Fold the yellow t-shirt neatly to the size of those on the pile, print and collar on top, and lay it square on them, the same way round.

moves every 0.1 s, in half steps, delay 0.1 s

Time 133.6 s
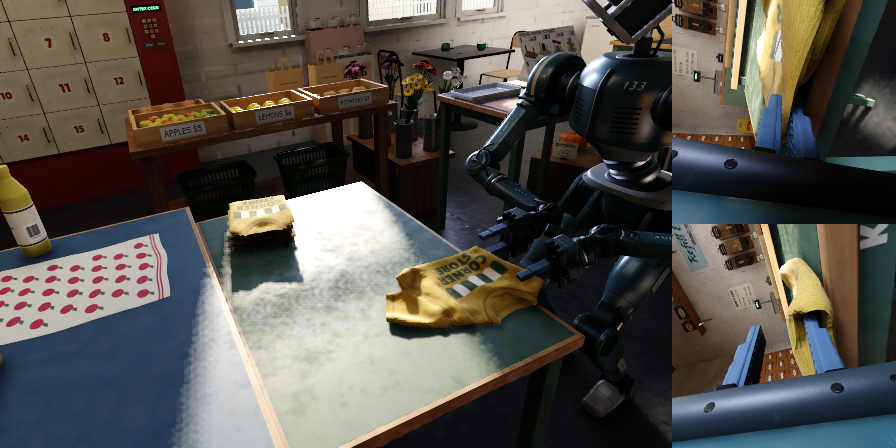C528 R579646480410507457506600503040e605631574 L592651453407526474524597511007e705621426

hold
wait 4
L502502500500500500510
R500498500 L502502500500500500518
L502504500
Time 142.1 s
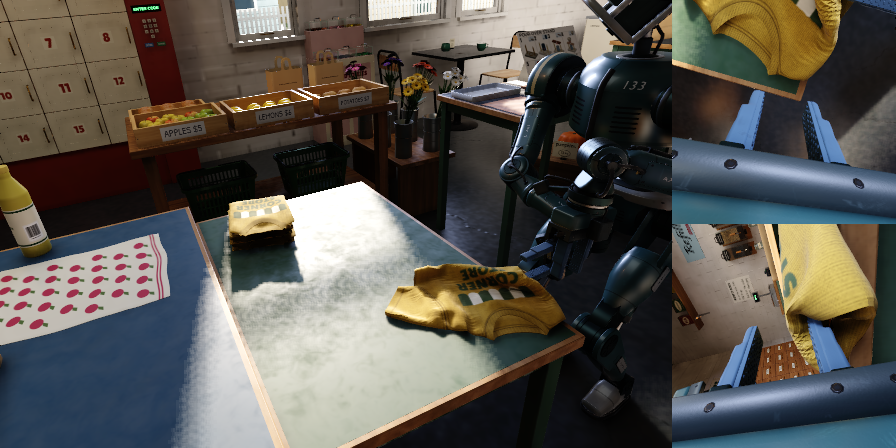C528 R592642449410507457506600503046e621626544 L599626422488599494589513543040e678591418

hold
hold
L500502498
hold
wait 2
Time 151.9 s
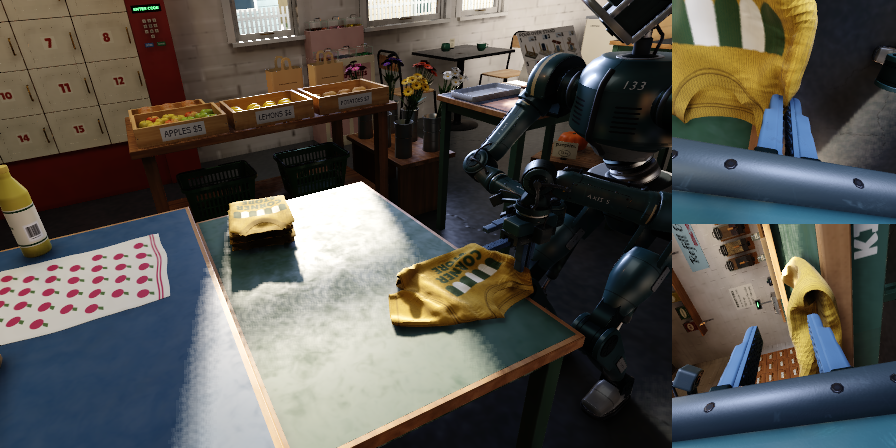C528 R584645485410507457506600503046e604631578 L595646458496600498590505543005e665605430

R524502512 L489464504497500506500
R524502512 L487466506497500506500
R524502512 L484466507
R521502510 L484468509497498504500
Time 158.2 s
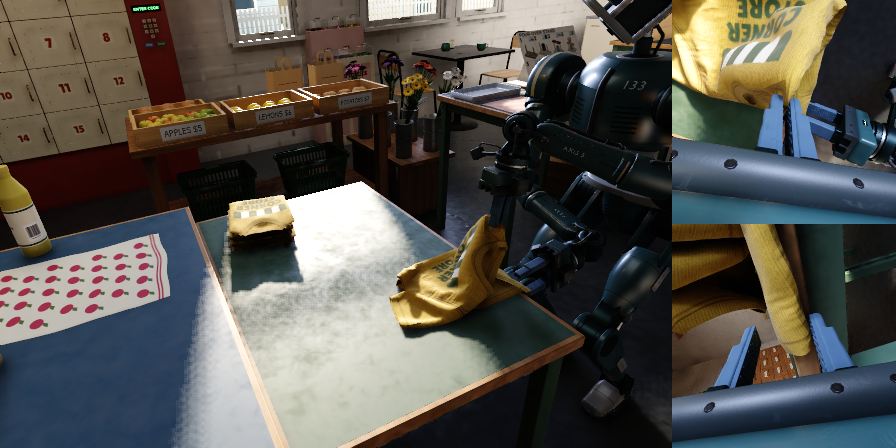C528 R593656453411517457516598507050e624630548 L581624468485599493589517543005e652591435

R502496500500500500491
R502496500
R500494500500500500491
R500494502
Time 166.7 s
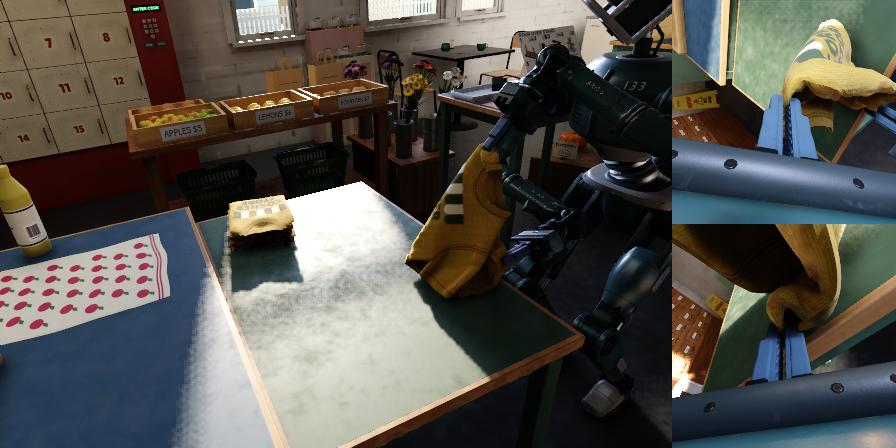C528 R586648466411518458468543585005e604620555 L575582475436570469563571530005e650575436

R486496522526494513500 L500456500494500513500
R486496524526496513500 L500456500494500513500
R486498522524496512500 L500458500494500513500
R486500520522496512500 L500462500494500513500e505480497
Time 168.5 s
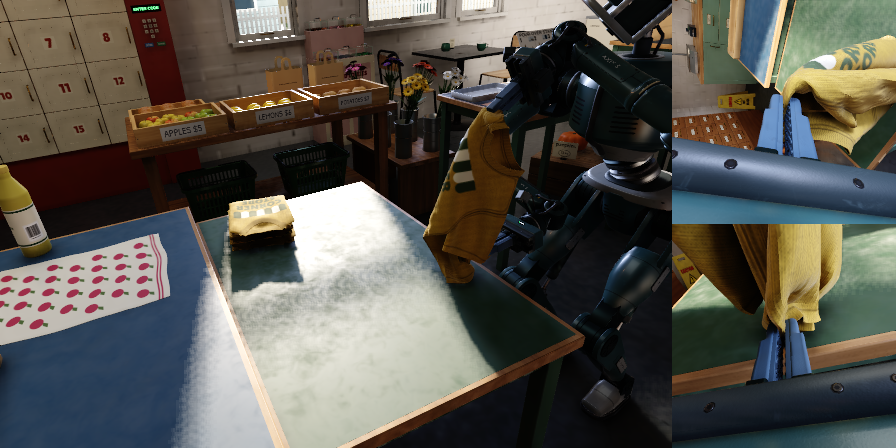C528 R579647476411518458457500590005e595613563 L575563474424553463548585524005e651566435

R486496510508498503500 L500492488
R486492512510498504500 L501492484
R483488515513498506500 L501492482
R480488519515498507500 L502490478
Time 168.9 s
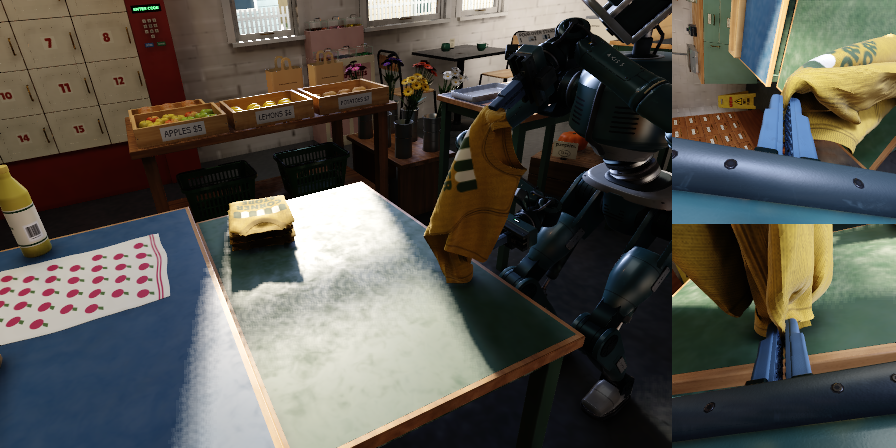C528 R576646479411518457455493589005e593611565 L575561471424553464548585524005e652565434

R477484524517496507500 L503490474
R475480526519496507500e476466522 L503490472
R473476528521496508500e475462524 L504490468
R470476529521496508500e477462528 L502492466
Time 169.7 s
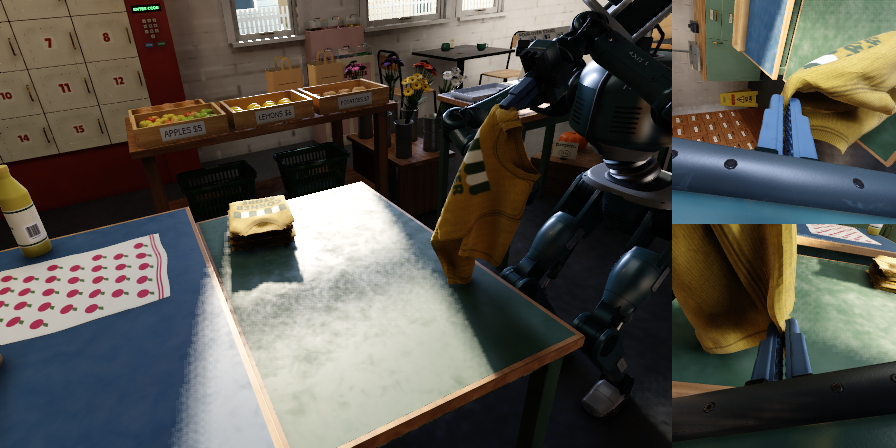C528 R564636491412520458453461579005e583597576 L576558458424553463548585523005e659566428

R471466527523494508500 L501500470
R471464527523496510500 L501500472
R471464525523496510500 L501502472
R474462524523494510500 L499504471
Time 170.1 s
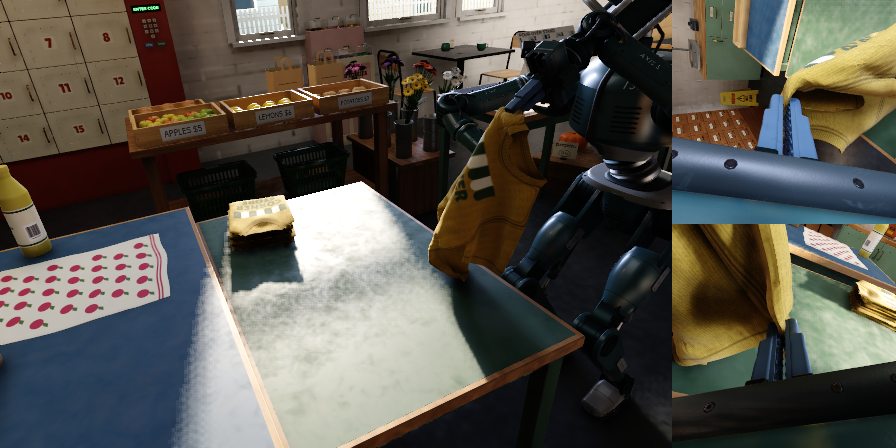C528 R558628497412521458454444569005e580588583 L576558451424554463548584523005e662567425

R474460524523494508500 L499506471
R472458523523496510500 L499508471
R474458522523496510500 L498508475
R474456522523494510500 L498508475
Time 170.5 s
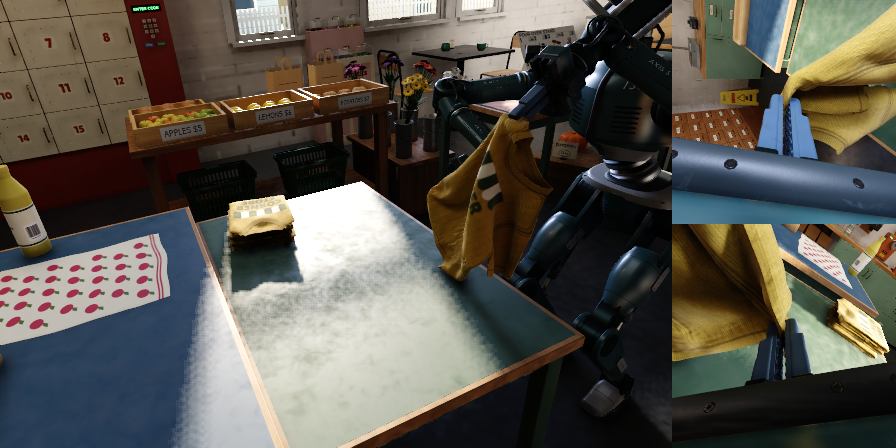C528 R552620501412522458455432558005e578578590 L576559446424554463548584523005e666569423

R474454520523494508500 L498510477
R475454518523494508500e506446525 L498512479
R475452516523494510500 L496514479
R477450516523494510500 L496514479
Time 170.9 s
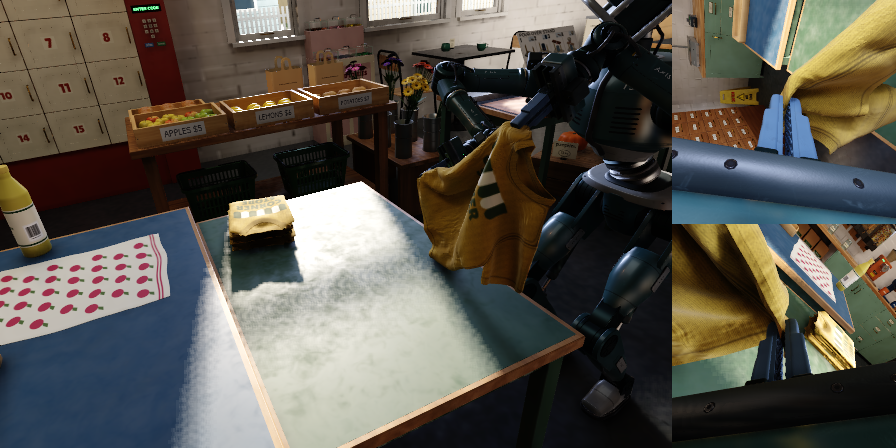C528 R546609506412523458459419541005e579567596 L575562440424554463548584523005e668571422

R477450516523494510500 L495514481
R478450512523494510500 L495516483
R480448511521496510500 L495518485
R480448511521496510500 L492518486
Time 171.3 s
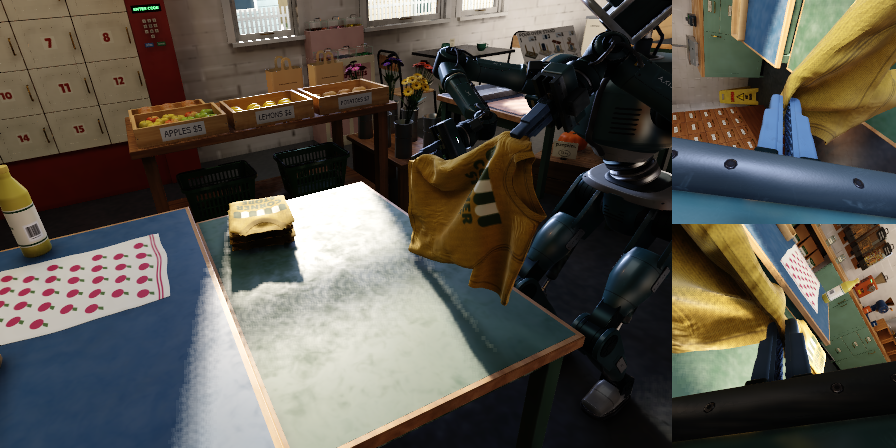C528 R541598509413524458464410525005e581557602 L574565436424554463548584523005e670573420

R480448509523494508500 L492516488
R480448509523494508500 L492518490
R483450505521494510500 L491520492
R483452503519494509500 L491518492
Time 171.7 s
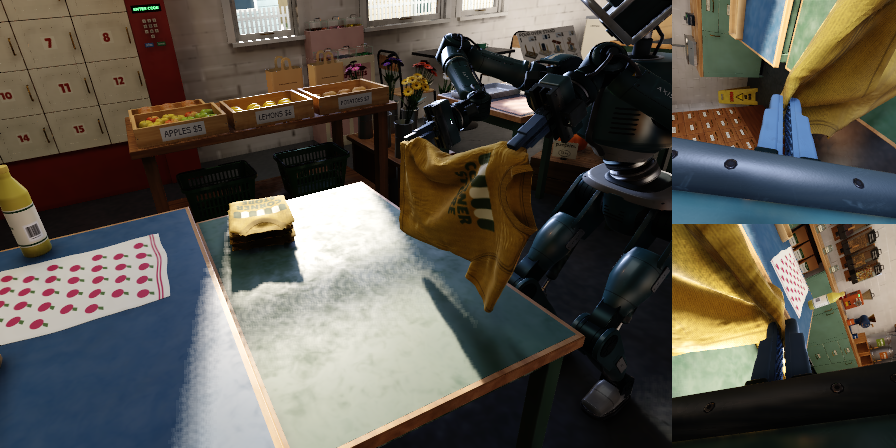C528 R536586511413525458469405508005e584549605 L572569434424554463548584523005e671575420

R486458502517496507500 L491514494e502500498
R489462502515496507500 L492514497
R492470501513496504500 L494512497
R492476501511496504500 L494510499
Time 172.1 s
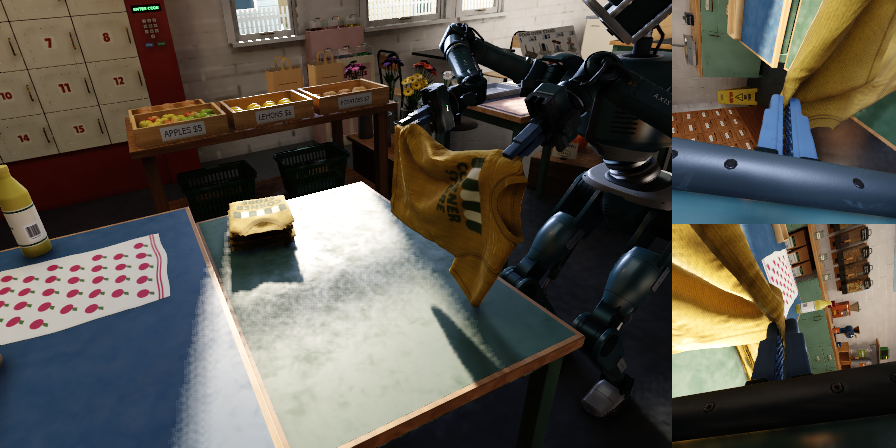C528 R533577512413525458474403495005e587542607 L570573433424554463548584523005e671576420

R494480501508498503500 L494506499
R496484499506500503500 L496504499
hold
R500498500502500500500
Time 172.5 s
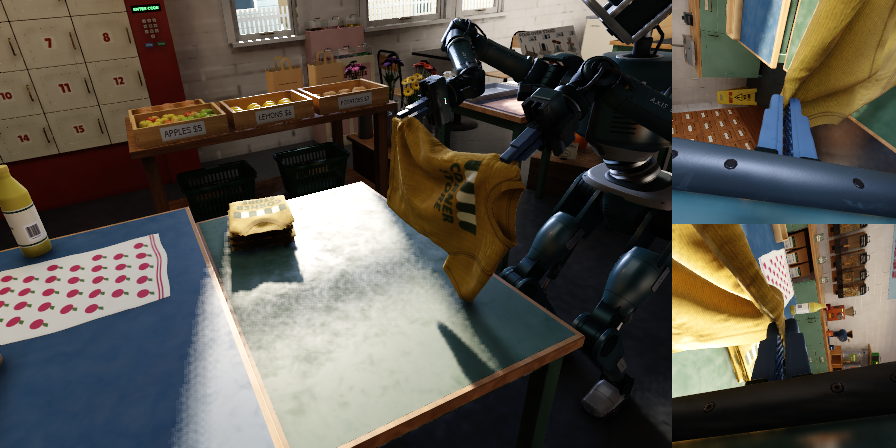C528 R532573511413526458477403489005e589539607 L569574433424553463548584523005e671577420

hold
hold
L500500500
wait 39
R494498499 L496498499
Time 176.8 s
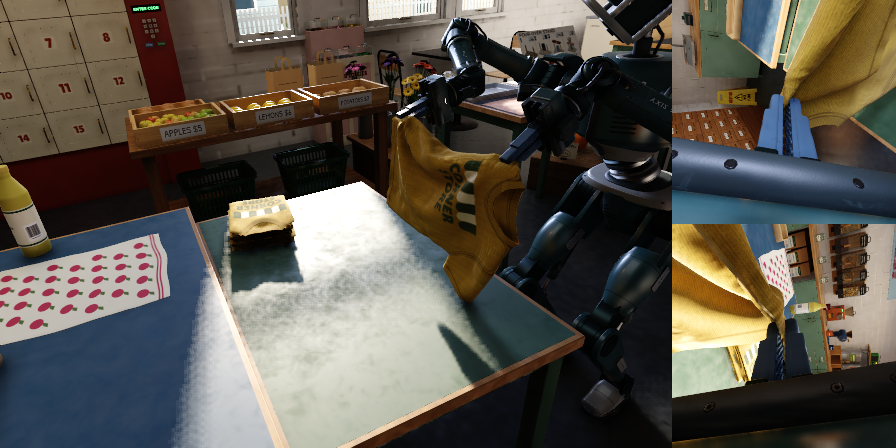C528 R532573512413526458476403489005e589539607 L569574433424554463548584523005e671577420

R488496500 L490496498
R480496499 L484494497
R474494497 L479494494
R470492497 L475492492
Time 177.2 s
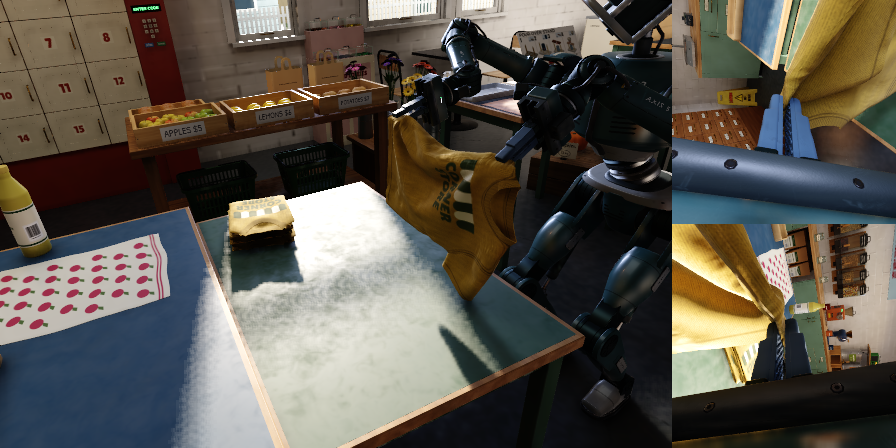C528 R529572511413526458476403489005e589539606 L567573432424554464548584523005e669577421

R470490497 L475490494
R468490496e501494492 L475490494
R468490496e504488489 L475490494
R470490497e504488487 L475490494
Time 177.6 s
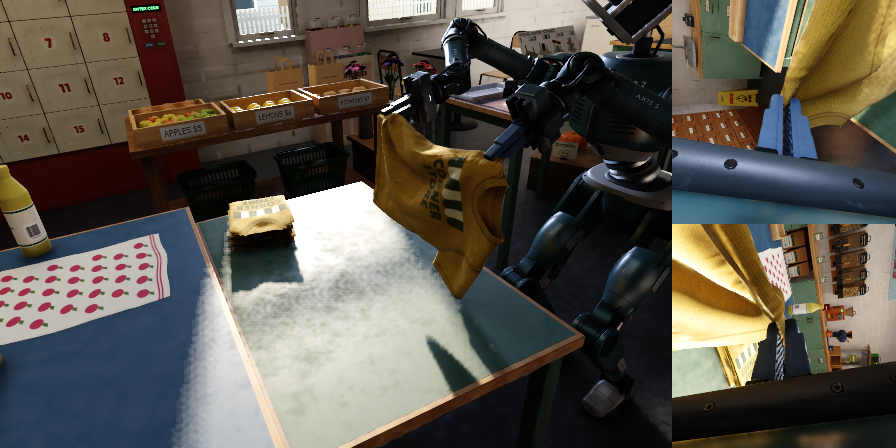C528 R522570511413526458476403489005e589539605 L561571431424554464548584523005e665575423

R470492497e504488487 L475490494
R468490496e505488485 L475492494
R468490496e505488485 L475492494
R472492497e505488485 L475490494
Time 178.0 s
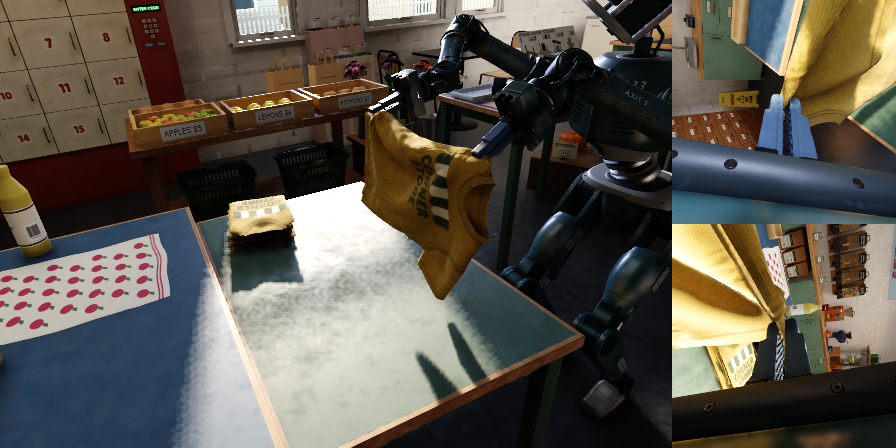C528 R515568510413526458477403489005e590536601 L555569429424554464548584523005e661574426

R472492499e505490485 L477490494
R478492498e504492487 L483494495
R486494498e504494490 L488496498
R494498499
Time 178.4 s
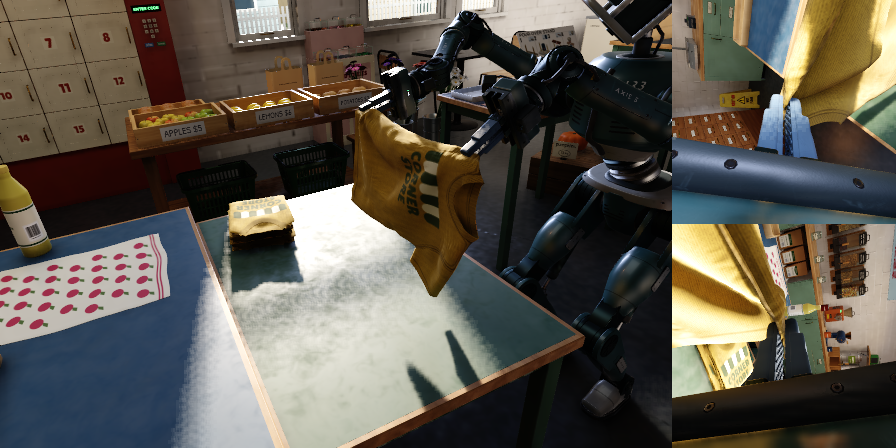C528 R509567509413526458477403489005e590534598 L551568428424554463548584523005e657572429

hold
hold
hold
hold
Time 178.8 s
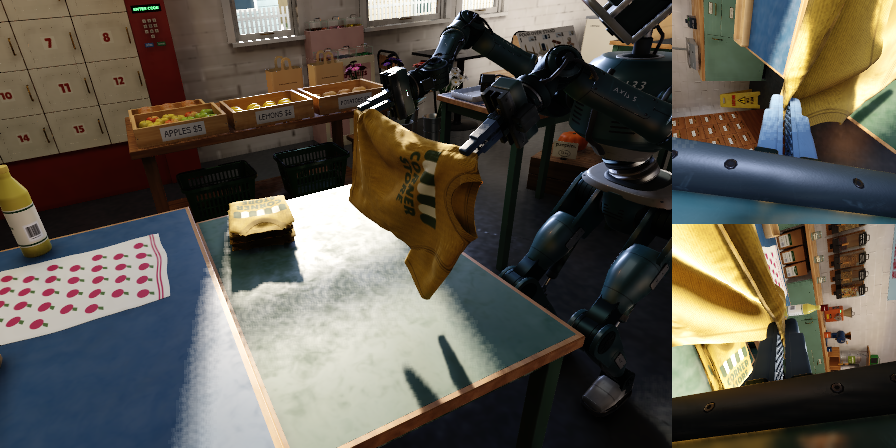C528 R509567509413526458477403489005e591534597 L550567428424553463548585523005e657572429

hold
hold
B506501500
B518504500
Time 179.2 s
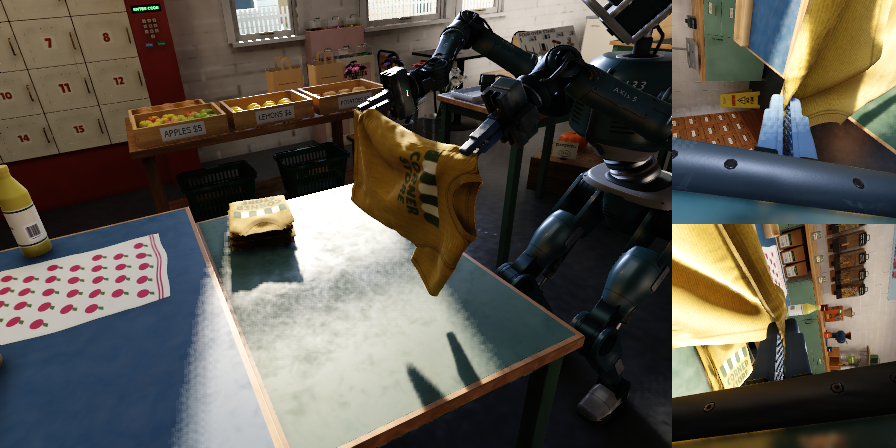C528 R509567509413526458477403489005e591534597 L550567428424553463548585523005e657572429

B532507500
B544510499
B552511499
B555512499
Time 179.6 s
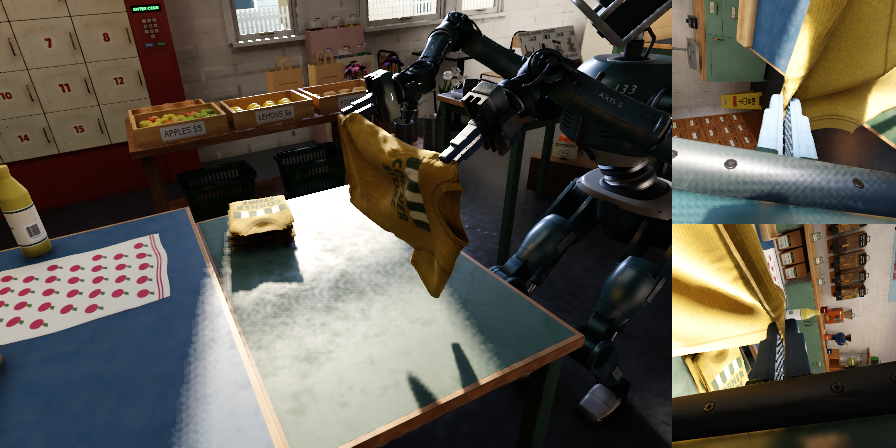C528 R499566502413526458477403489005e581534589 L540567420424553463548585523005e647572421

B553511500
B545510500
B534508500
B519504500
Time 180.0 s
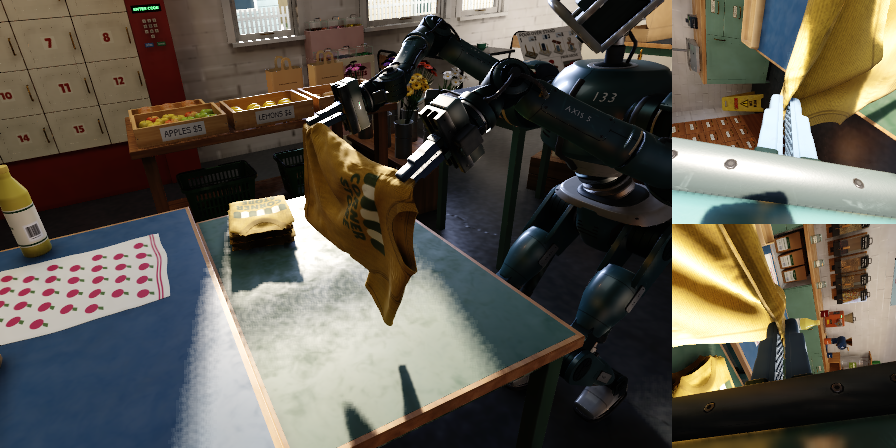C528 R480567487413526459476403489005e562534575 L521568406424554464548584523005e628572407

hold
hold
hold
hold
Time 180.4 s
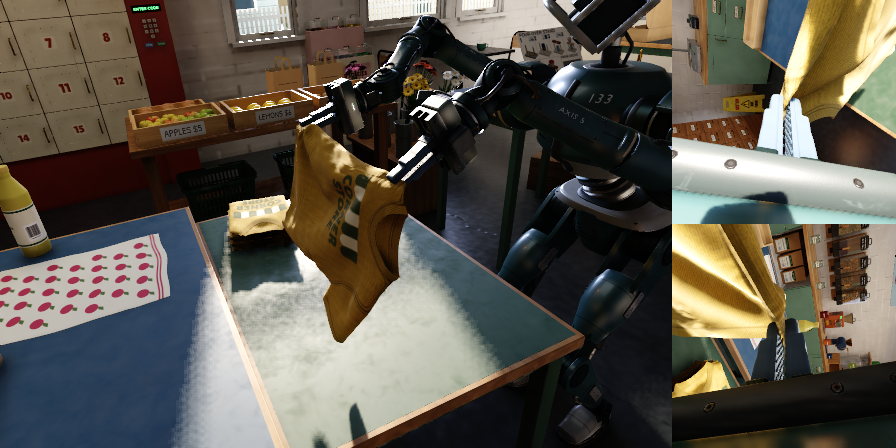C528 R477566485413526459477403489005e558534572 L518567403424553464548585523005e624572404

L498502498
hold
hold
hold
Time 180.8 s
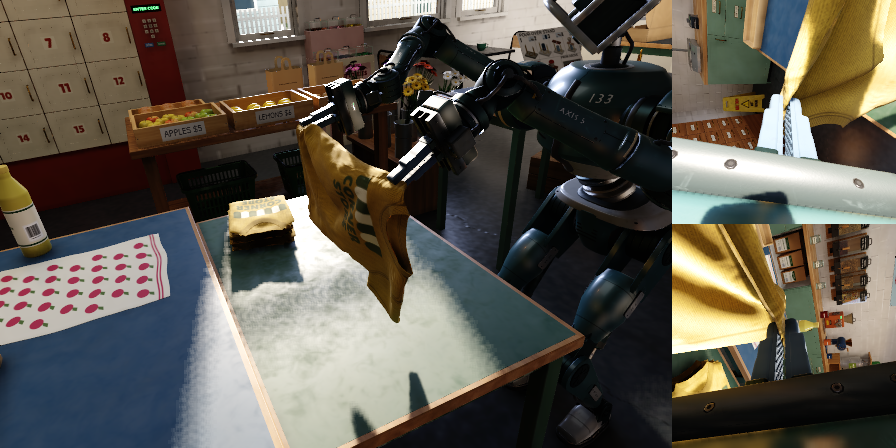C528 R477567485413526459477403489005e559534572 L518567403424553464548585523005e625572404

hold
hold
hold
hold
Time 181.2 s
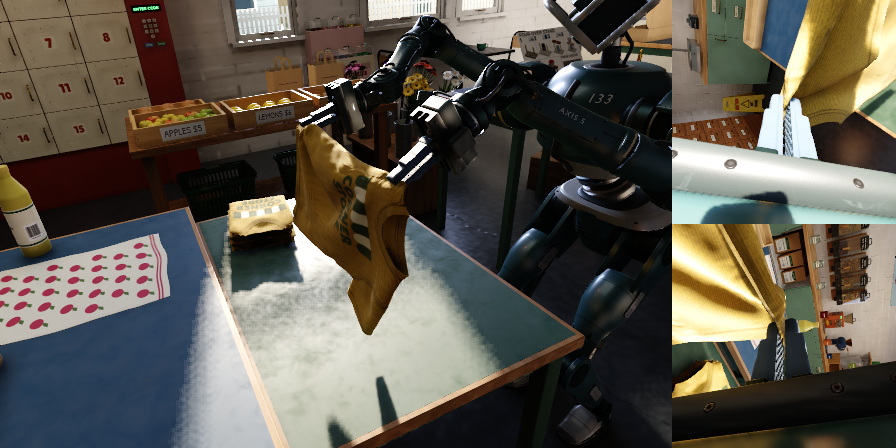C528 R477567484413526459477403489005e558534572 L518568403424553464548585523005e624572404

hold
hold
hold
hold
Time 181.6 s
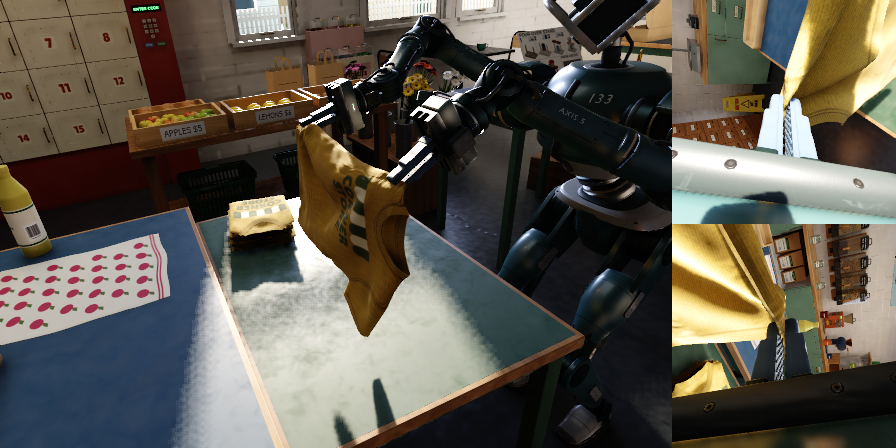C528 R477567484413526459477403489005e558534572 L518568403424553464548585523005e624572404

hold
hold
hold
hold
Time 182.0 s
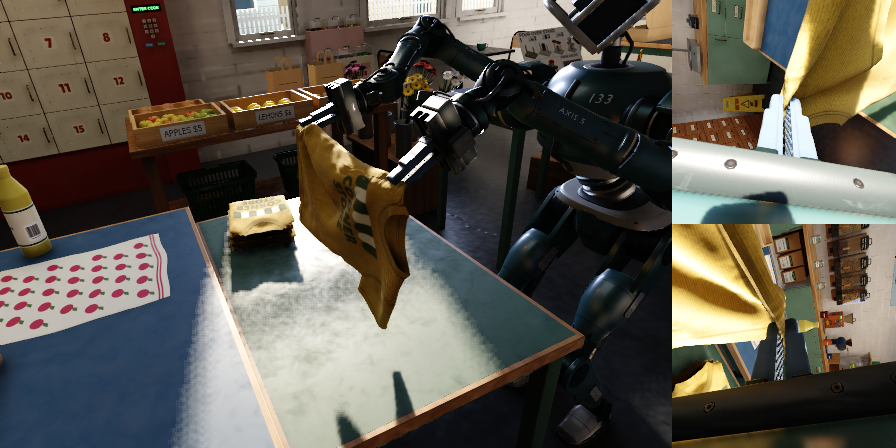C528 R477567484413526459477403489005e558534572 L518568403424553464548585523005e624572404

hold
hold
hold
hold
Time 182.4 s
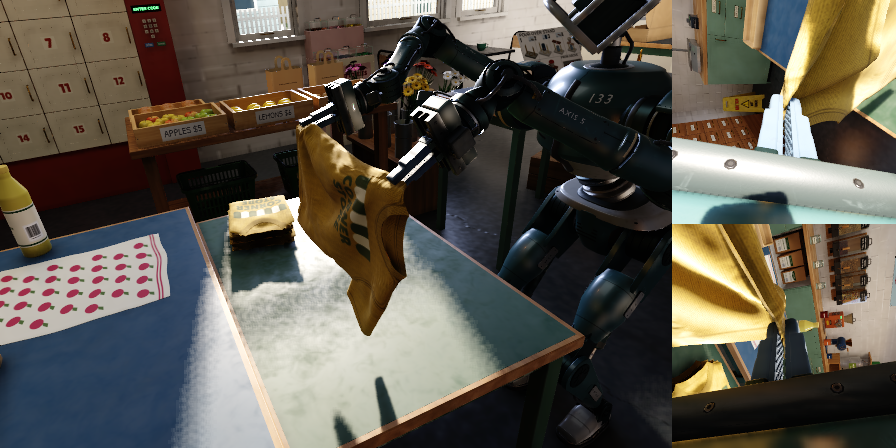C528 R477567484413526459477403489005e558534572 L518567403424553464548585523005e624572404

hold
hold
hold
hold
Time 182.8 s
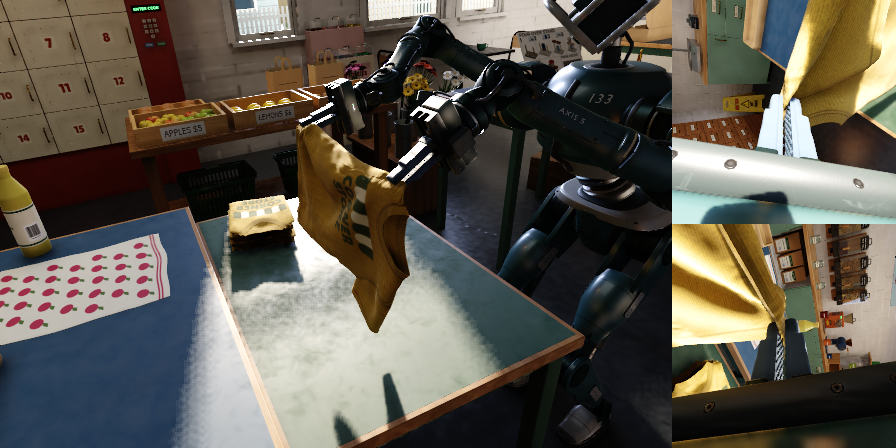C528 R477567484413526459477403489005e558534572 L518567403424553464548585523005e624572404

hold
hold
hold
hold
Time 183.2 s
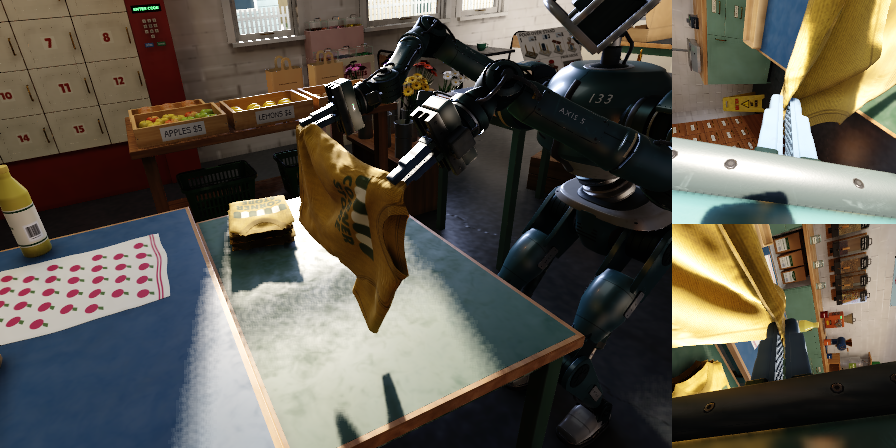C528 R477567484413526459477403489005e558534572 L518567403424553464548585523005e624572404

hold
hold
hold
hold
hold
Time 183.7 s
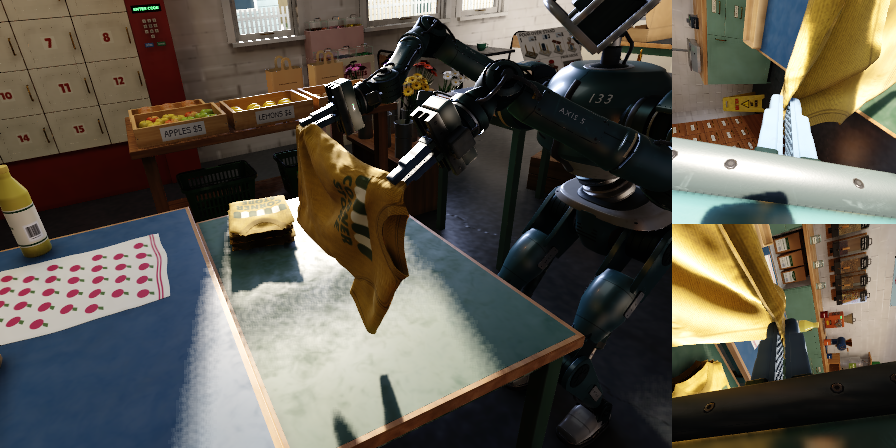C528 R477567484413526459477403489005e558534572 L518567403424553464548585523005e624572404

hold
hold
R502506502 L504504501
R504512503 L506510501
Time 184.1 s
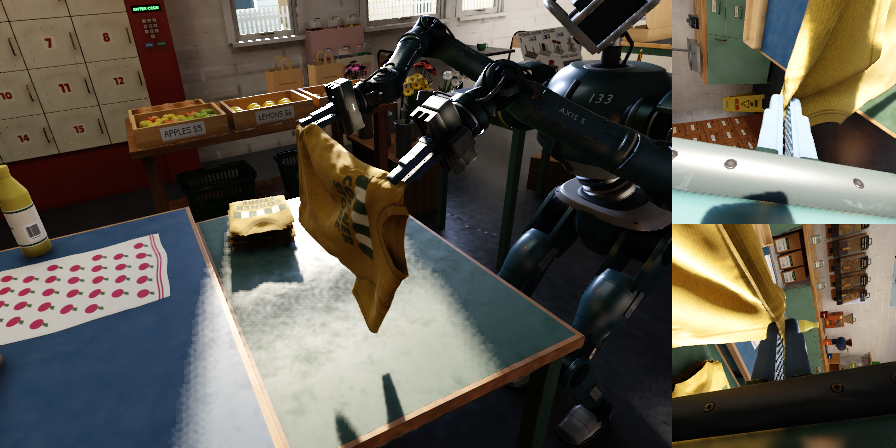C528 R477567484413526459477403489005e558534572 L518568403424553464548585523005e624572404

R507518505 L510518502
R509522508 L513522504500500498500
R512528510 L517528505
R514532513 L519532505500500498500
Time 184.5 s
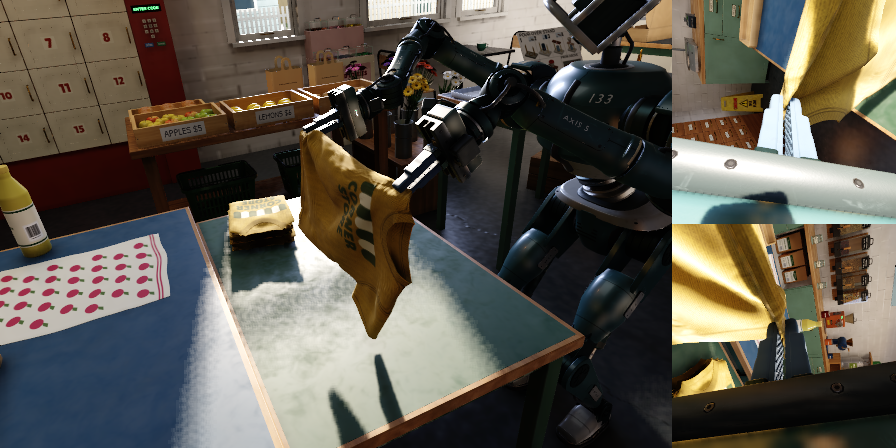C528 R478571486413526459477403489005e558535574 L520572404424554464549584523005e626574402

R518536511 L523536506503500496500
R520538514 L525536508503500494500
R524538514500500498500 L527538511503500494500
R526538515 L526538513503500494500
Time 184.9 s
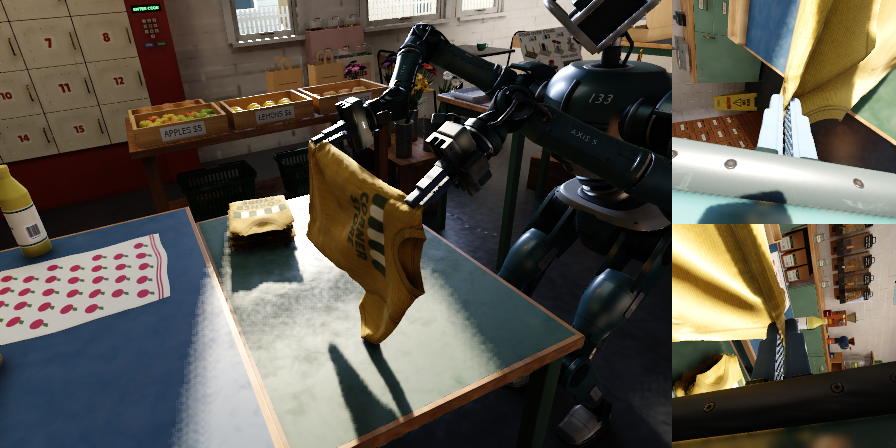C528 R482578488413526458477403489005e556538577 L525579405425556465551583524005e630578399

R526538515 L528538513501500494500
R528536513502500498500 L528536515501500494500
R528536513 L528536513503500494500
R530536513500500498500 L528536513503500494500
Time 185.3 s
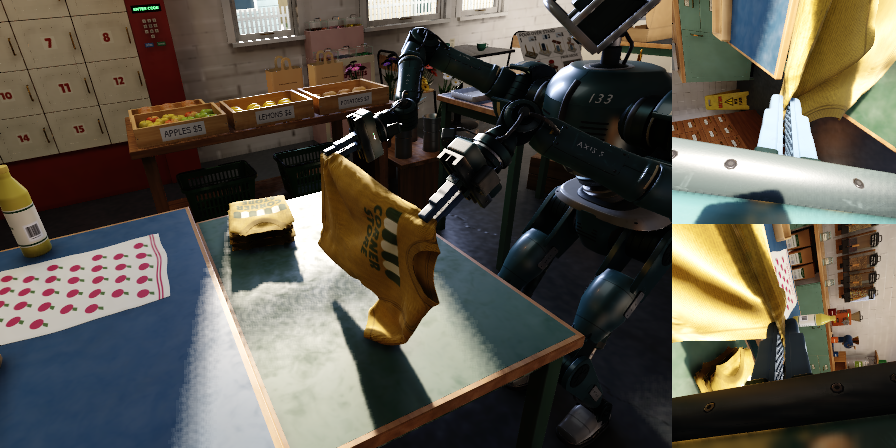C528 R489587492413528459475404488005e555541581 L532588409428560466555580526005e634582397

R530538513500500498500 L528538513503500494500
R528536513 L528536515503500494500
R528536513502500498500 L528536515503500494500
R528536513 L528536513
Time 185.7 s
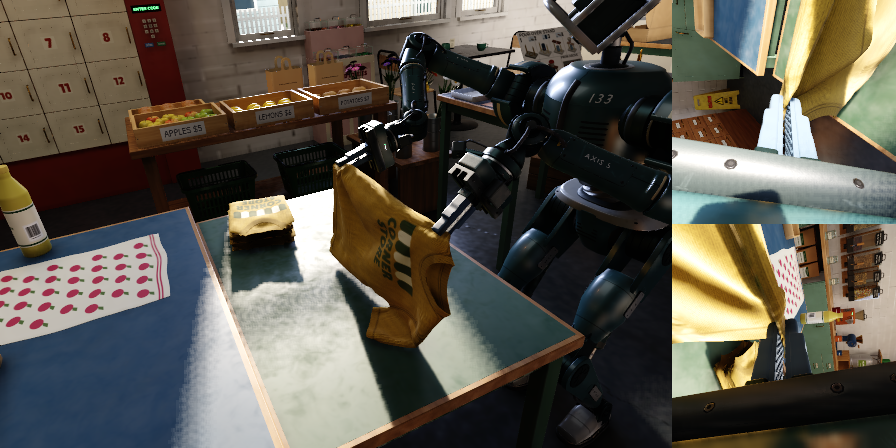C528 R495596494414529459474404488005e554544583 L538596412430564467558577527005e638585395

R528536513500500498500 L528536513501500496500
R528536515 L528536513501498494500
R528536515 L528536515503500494500
R528536513500500498500 L530536515503500494500e519508493
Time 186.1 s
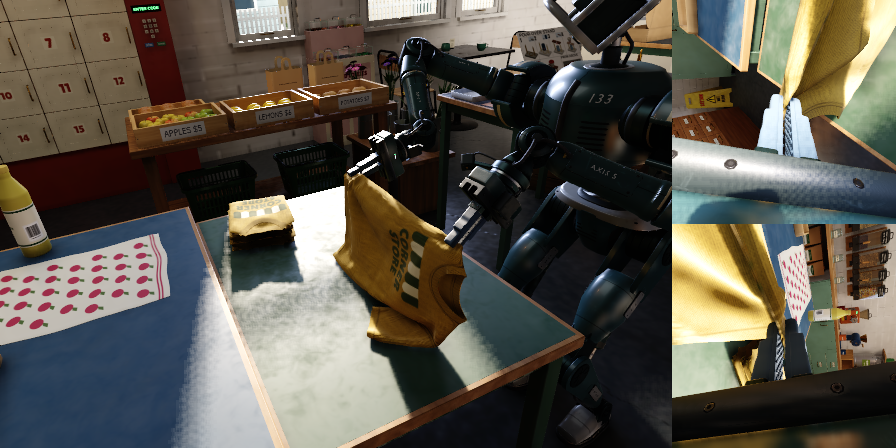C528 R502604498414530459473405487005e553548585 L544604415433567468560575529005e642589394

R528534513502500498500 L530536513e519506493
R528534515 L528536513503500496500
R528538515500500498500 L528536513503500494500
R528536513500500498500 L528536515501500494500
